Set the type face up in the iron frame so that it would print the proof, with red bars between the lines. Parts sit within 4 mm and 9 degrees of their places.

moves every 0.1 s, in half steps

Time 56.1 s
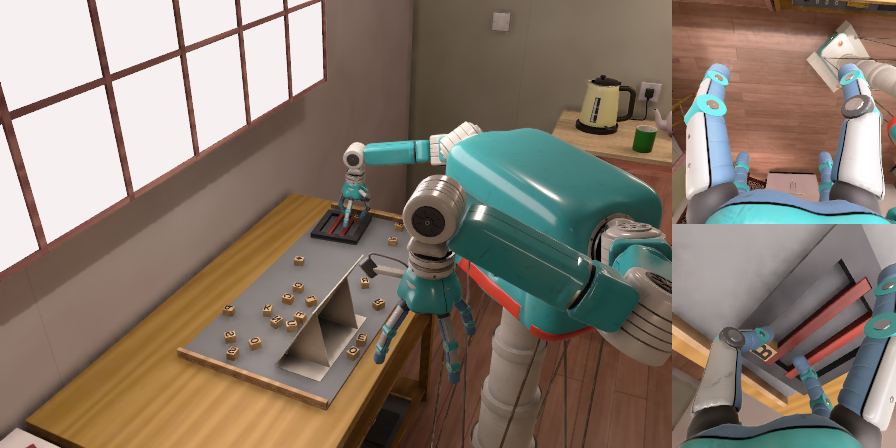C530 R506746700497600501404497529033t500477623i596500608m500523623r404500608e575677676 L530642422500600500460500592126t500573623i573500623m500427623r427500623e594618404

R432492408499498498500
R429492404499498498500
R430492402499498498500
R430492402499498498500
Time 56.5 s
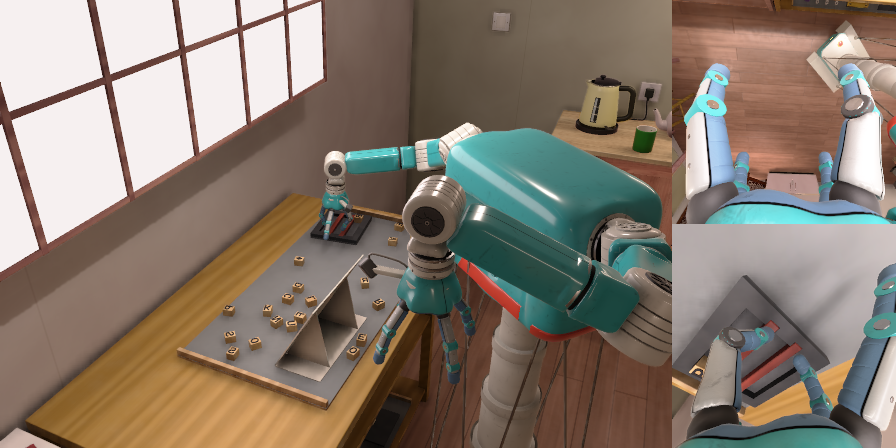C530 R491744679499600500404499528033t500477623i596500608m500523623r404500608e563681674 L530642422500600500460500592126t500573623i573500623m500427623r427500623e594618404

R429492404499496498500
R429490404
R431490404500498500500
R437492412499498498500
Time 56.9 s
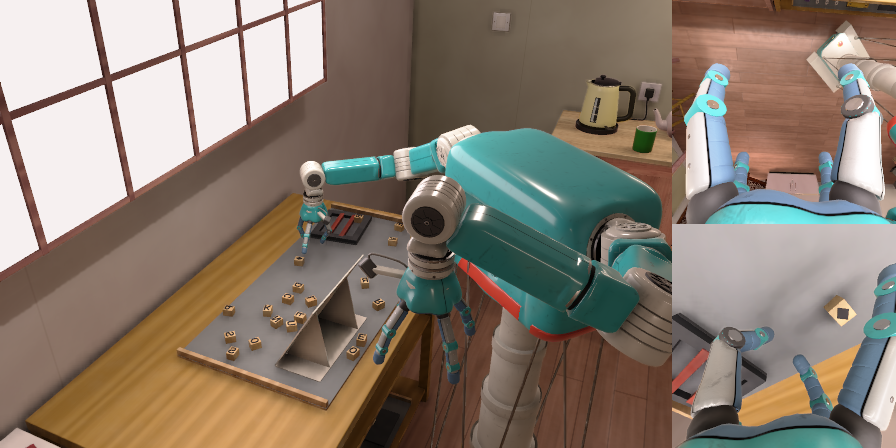C530 R475743658500600501403499526033t500477623i596500608m500523623r404500608e547685667 L530642422500600500460500592126t500573623i573500623m500427623r427500623e594618404

R447494425499498498500
R465496451
R483496476
hold
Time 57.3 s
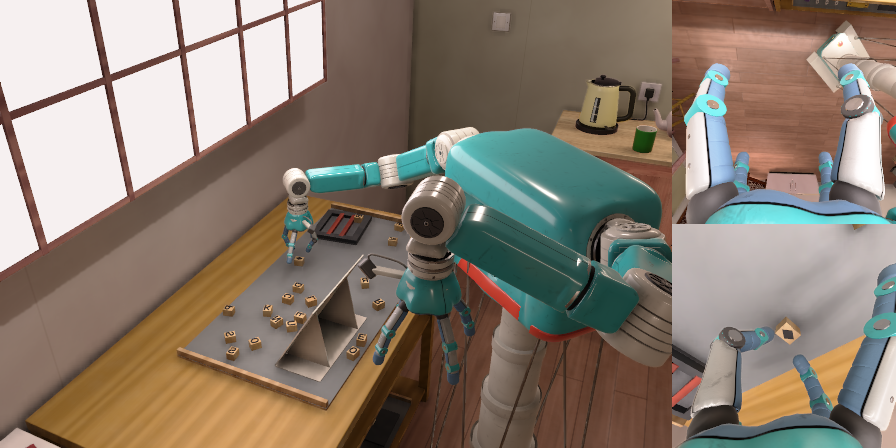C530 R467742646500600500403500525033t500477623i596500608m500523623r404500608e537687661 L530642422500600501460500592126t500573623i573500623m500427623r427500623e594618404

hold
hold
R502498499
hold
R500504500500498500500
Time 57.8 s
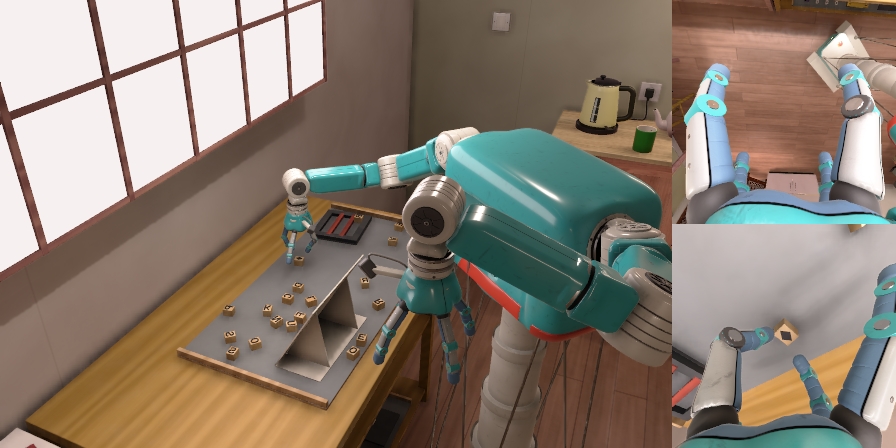C530 R467742646500600500403500525033t500477623i596500608m500523623r404500608e537688661 L530642422500600500460500592126t500573623i573500623m500427623r427500623e594618404

R498512501500496500500
R496524501500494500500
R496530501
R498526501500498500500
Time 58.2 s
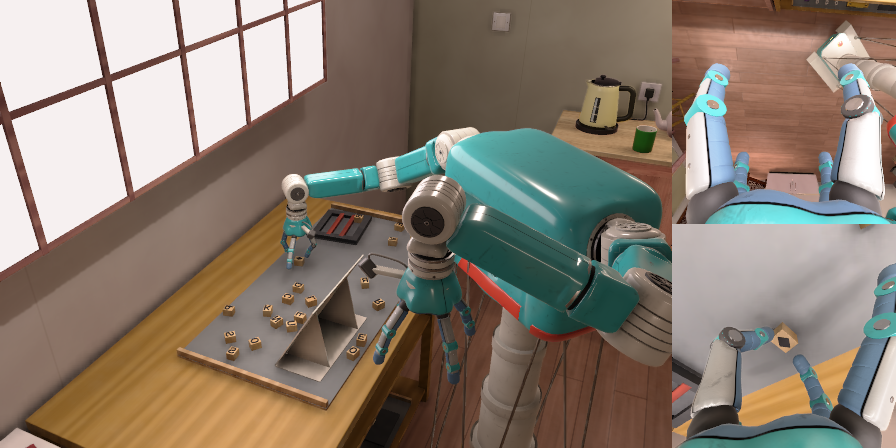C530 R466747646501600500402501522033t500477623i596500608m500523623r404500608e537689660 L530642422500600501460500592126t500573623i573500623m500427623r427500623e594618404

R501520502
R500512500
R500506500
hold
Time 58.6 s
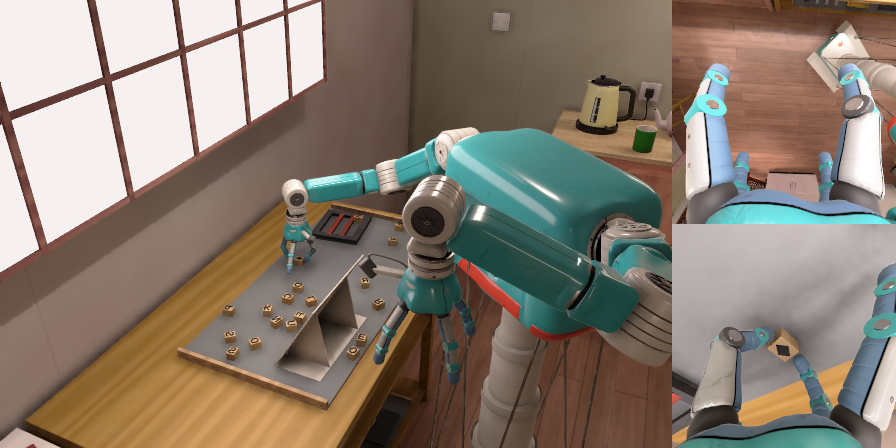C530 R465751646501600500402501522033t500477623i596500608m500523623r404500608e536690658 L530642422500600500460500592126t500573623i573500623m500427623r427500623e594618404

hold
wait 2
Rt500505500m500493500
hold
hold
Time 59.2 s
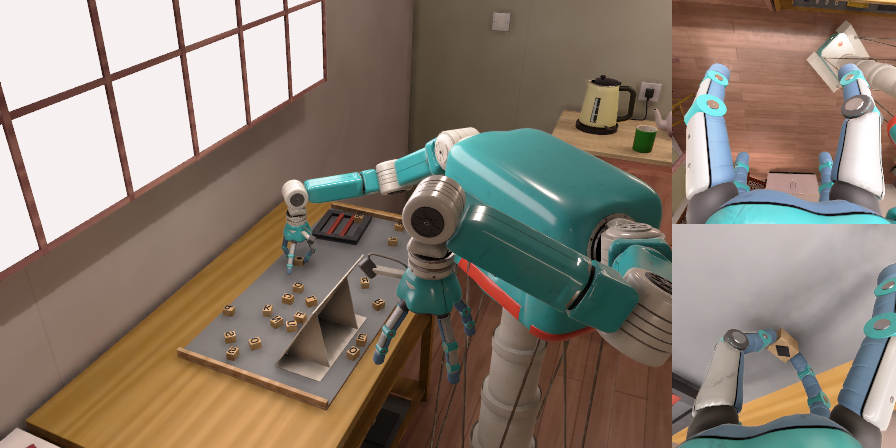C530 R465751646501600500402501522025t500481623i596500608m500519623r404500608e536690658 L530642422500600500460500592126t500573623i573500623m500427623r427500623e594618404

hold
Rt500502499m500495499
Rt500503499m500493499
Rm500492498
Rt500504498m500491497
Rt500506498
Rt500507497m500492496
hold
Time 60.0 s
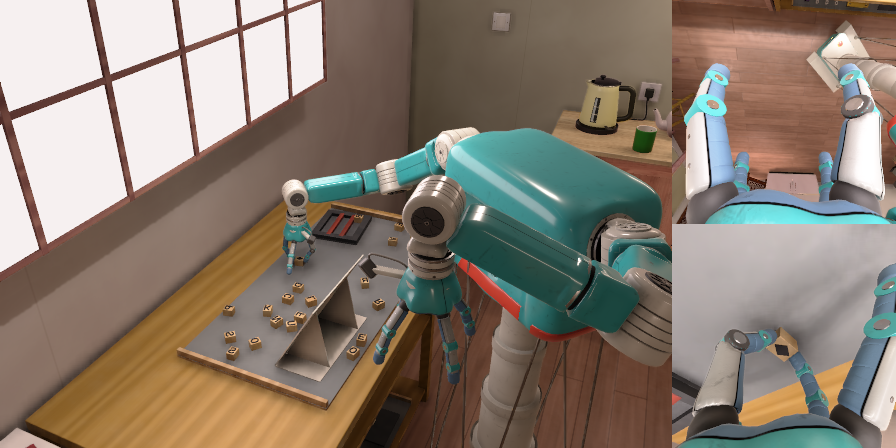C530 R465751646501600500402500522023t500481624i596500608m500517624r404500608e536690658 L530642422500600500460500592126t500573623i573500623m500427623r427500623e594618404

hold
R501490502
R501482502
R505480504500500503500
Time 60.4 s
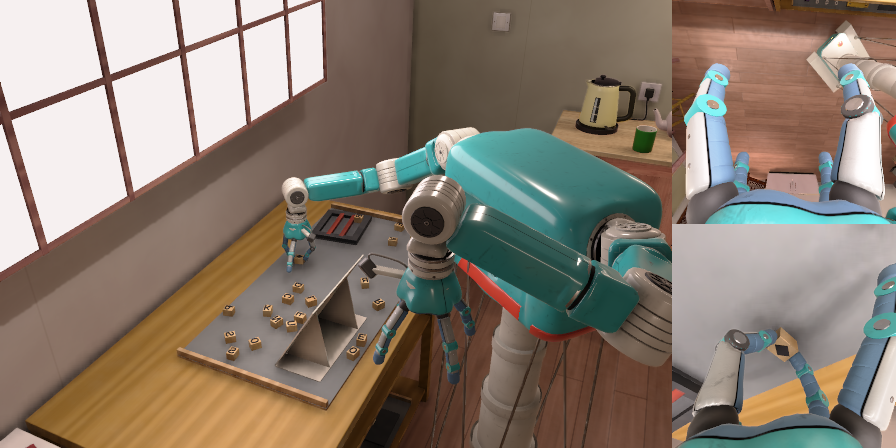C530 R466749646500600500402500521023t500481623i596500608m500517624r404500608e536690659 L530642422500600500460500592126t500573623i573500623m500427623r427500623e594618404

R514482512
R536484533501502502500
R558486554502506503500
R580486573502508506500
